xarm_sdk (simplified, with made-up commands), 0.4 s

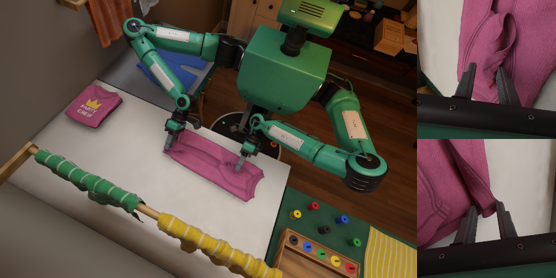R 517 -311 812, 72 -3 -69, 69 -2 72, 28. L 472 4 824, 71 -3 -70, -70 4 -71, 30. Base. Camera 871 -35 1664, -48 -14 -87, -42 90 9
right.set_servo_cartesian([516.6, -311.1, 812.1, 133.9, 0.3, 87.9])
right.set_gripper_position(215)
left.set_servo_cartesian([471.8, 4.5, 823.9, -134.5, 0.2, -92.8])
left.set_gripper_position(234)
base.move(0.0, 0.0, 0.0)

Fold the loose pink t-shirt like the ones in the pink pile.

right.set_servo_cartesian([495.9, -312.2, 828.7, 141.3, 0.2, 87.9])
left.set_servo_cartesian([447.6, 5.5, 838.0, -140.8, 0.4, -92.8])
